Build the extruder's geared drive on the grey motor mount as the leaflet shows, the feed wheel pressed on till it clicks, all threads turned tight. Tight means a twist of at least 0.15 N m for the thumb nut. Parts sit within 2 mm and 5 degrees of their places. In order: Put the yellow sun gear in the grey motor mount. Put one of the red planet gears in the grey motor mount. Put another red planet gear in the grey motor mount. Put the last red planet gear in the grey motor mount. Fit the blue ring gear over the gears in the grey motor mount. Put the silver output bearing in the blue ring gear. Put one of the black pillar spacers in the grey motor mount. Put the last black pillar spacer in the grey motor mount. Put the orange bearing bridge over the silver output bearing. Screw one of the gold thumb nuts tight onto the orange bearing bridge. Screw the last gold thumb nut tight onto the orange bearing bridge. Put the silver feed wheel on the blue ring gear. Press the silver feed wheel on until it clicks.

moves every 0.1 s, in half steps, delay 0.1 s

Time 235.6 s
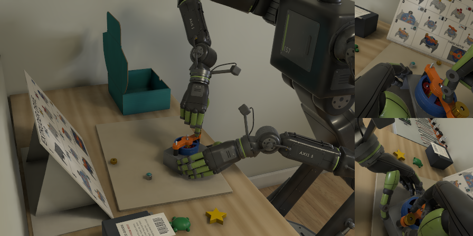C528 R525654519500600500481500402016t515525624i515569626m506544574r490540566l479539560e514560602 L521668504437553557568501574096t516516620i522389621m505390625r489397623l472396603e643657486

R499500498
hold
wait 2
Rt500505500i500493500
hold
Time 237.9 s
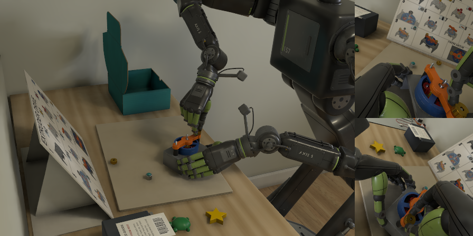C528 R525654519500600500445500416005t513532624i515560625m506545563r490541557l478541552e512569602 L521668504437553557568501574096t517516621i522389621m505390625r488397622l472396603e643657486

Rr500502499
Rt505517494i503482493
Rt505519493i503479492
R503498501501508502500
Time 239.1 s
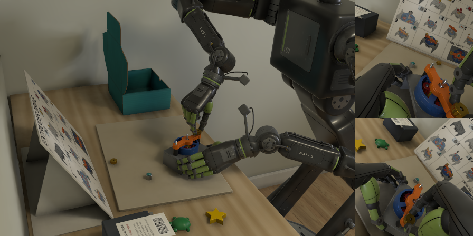C528 R525654519500600499430500429006t515532624i516560625m506545562r490543555l478542551e512572599 L521668504437553557568501574096t516515621i522389621m505389624r488397622l472396603e643657486

R503498501500532500500t506518494i503482493m500500501
Rt506520493i504480492
R503498501501506502500i503480492
hold
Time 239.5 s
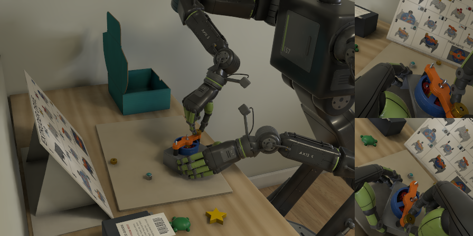C528 R525654519500600500419500441005t515532624i517560625m506545563r490543555l478542551e512573595 L521668504437553557568501574096t516515621i522389621m505389624r488397622l472396603e643657485

Rt506517494i502482493
R503498501500506500500t505520493i503480492
R504498500500524500500
R504498500500532500500
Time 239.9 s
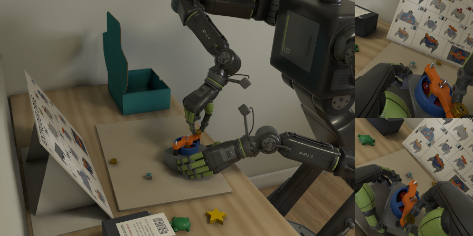C528 R525654519500600500417499444005t515532624i516560625m506545563r490543555l478542551e512573595 L521668504437553557568501574096t516515621i522389621m505389624r488397622l472396603e643657485

R503498501500520500500
R503498501
hold
hold
R503498501500518500500
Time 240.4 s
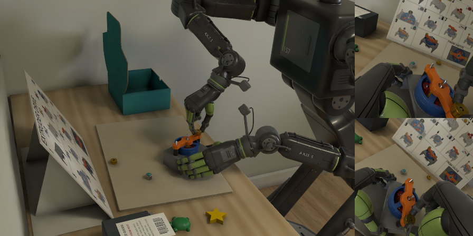C528 R525654519500600500411499455005t514532624i515560625m506545563r490543555l478542551e512575591 L521668504437553557568501574096t516515621i522389621m505389624r489397622l472396603e643657485

R503498501500534500500e502504470
R503498501502526499500
Rt508520493
R503498501500502500500
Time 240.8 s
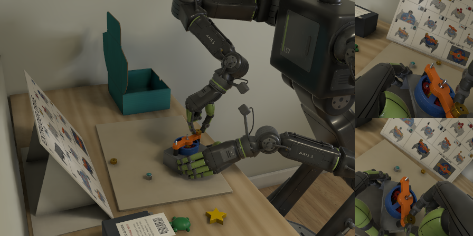C528 R525654518500600500405500470005t514532624i515560625m506545563r490543555l478542551e513576587 L521668504437553557568501573096t516515621i522389621m505389624r489397622l472396603e643657485

hold
R503498501500504500500
R503498501500518500500
R503498501500532500500
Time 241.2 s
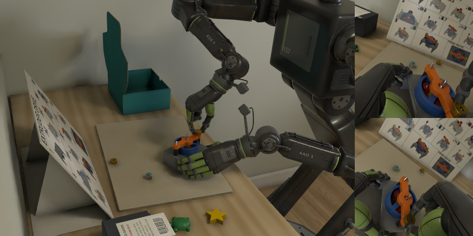C528 R525654519500600500404500471005t514532624i515560625m506545563r490543555l478542551e513576586 L521668504437553557568501573096t516515621i522389621m505389624r489397622l472396603e643657485

R504498500500526500500 Lt499489502m499512501
hold
hold
hold
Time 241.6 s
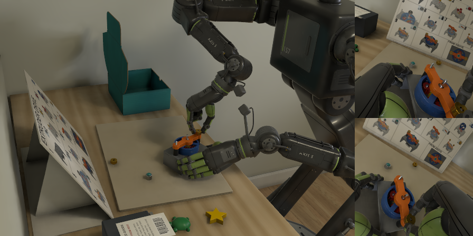C528 R525654518500600500401500487005t514532624i515560625m506545563r490543555l478542551e513578583 L521668504438553557568501573096t516515621i522389621m505389624r489397622l472396603e643657485

R503498501500518500500
R503498501500534500500
R503498501500526500500
hold
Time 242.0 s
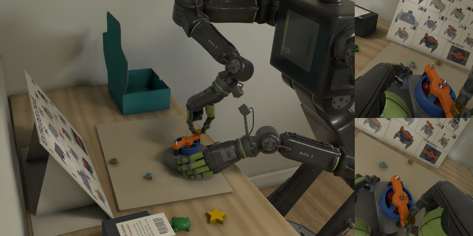C528 R525654519500600500400500499005t514532624i516560625m506545563r490543555l478542551e514580581 L521668504438553557568501573096t516516621i522389621m505389624r489397622l472396603e643657485

hold
R503498501500518500500
R503498501500534500500e507510474
R503498501500526500500t509520493i503481493
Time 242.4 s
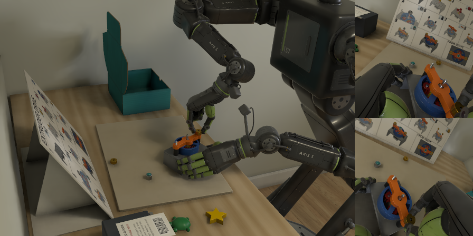C528 R525654519500600500400500508005t514532624i516560625m506545563r490543555l478542551e514581579 L521668504438553557568501573096t516516621i522389621m505389624r489397622l472396603e643657485

hold
hold
R503498501500520500500
R503498501500536500500
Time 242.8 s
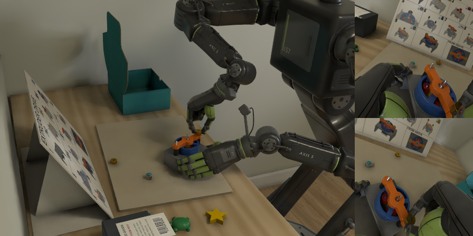C528 R525654518500600500402500521006t514532624i516560625m506545563r490543555l478542551e515583576 L521668504438553557568501573096t516516621i522389621m505389624r489397622l472396603e643657485

R503498501500526500500
hold
hold
R503498501500520500500
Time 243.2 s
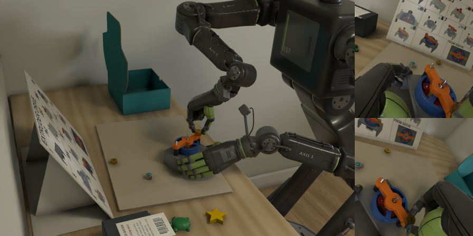C528 R525654518500600500406500535006t514532624i515560625m506545563r490543555l478542551e516584574 L521668504438553557568501573096t516516621i522389621m505389624r489397622l472396603e643657485

R503498501500536500500 Lt500488503i497514504m500512502
R502498496500526500500
R500498496
hold
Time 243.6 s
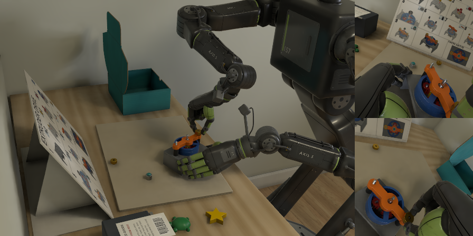C528 R526654519500600500414500550004t515534623i516560625m506545563r490543555l478542551e517587572 L521668504437553557568501573096t516516621i522389621m505389624r488397622l472396603e643657485

hold
R498498497498518501500e505482482
R500498496498534501500e509480473
R500498496498526501500
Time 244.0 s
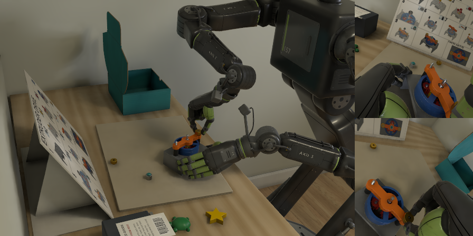C528 R526654519500600500416500555004t515534623i516560625m506545563r490543555l478542551e517586571 L521668504437553557568501573096t516515621i522388620m505389624r488397622l472396603e643657485

hold
Rt510518493
hold
Rt508513496i503485495
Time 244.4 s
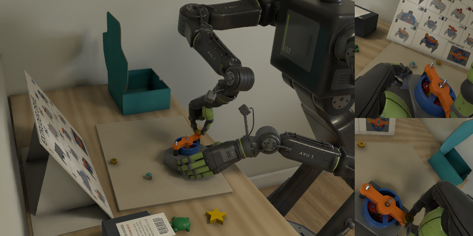C528 R526654519500600500423500564004t514534623i516560625m506545563r490543555l478542551e518585569 L521668504437553557568501573096t517515621i522388620m505389624r488397622l472396603e643657485

Rt503504499i501495499
Rt500499500i500501500
Rt500497500i499503500
Rt501495500i499504499 Lt498489502i498515504
Rt502493500i500505499m500498503r500498504l501498502
Rt502495501i500505500m500499503l500499503
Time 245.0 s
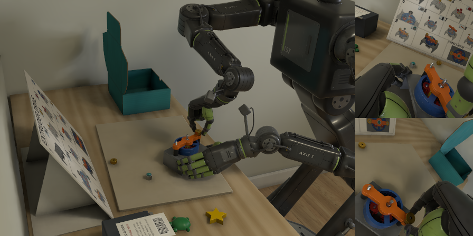C528 R525654518500600500423500564011t514529623i515565625m506545564r490543556l478541551e518585569 L521668504437553557568501574096t516515621i522388620m505389624r488397622l472396603e643657485

Rt501498501i500502500m500499507r500498507l501498506
R501496502m500500505r500500504
R501492502r500500502l500500502e501490497
R501486502m500500502r500500502l500500502e501480494
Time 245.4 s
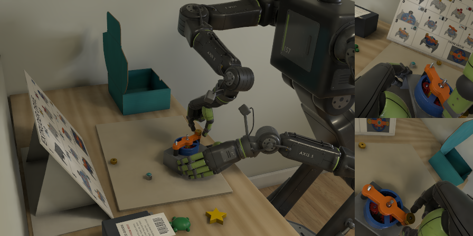C528 R525654518500600500423500564014t515526624i515568625m507543570r490541562l479540557e518584568 L521668504437553557568501574096t516515621i522389620m505389624r488397622l472396603e643657486

R501482502m500500502e502472492
R503480501m500500502r500500502l501499502e500474500
R503484501m500500502r500500502l500500501e500486500
Rm500500502l500500501e500494500
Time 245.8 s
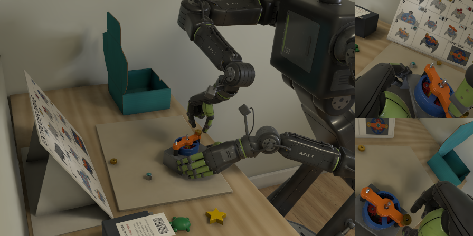C528 R525651518500600500423500564014t515526624i515568625m507543572r490541564l479539559e518580568 L521668504437553557568501574096t516515621i522389620m505389624r488397622l472396603e643657485

Rm500500502r500499501
hold
R498496501t500496500i500503500
R490480499500488500500
R476464496500476500500t500497500
